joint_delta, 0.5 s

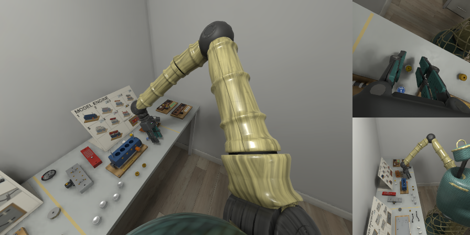R joints 129 25 29 108 -53 -68 8, 648 -223 53, -30 -24 -92, -63 78 0, 36. Torso joints 560. Base. Camera 124 -47 623, 68 -43 -60, -53 -85 0

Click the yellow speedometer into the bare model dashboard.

R487495493498493516503497 B500500500
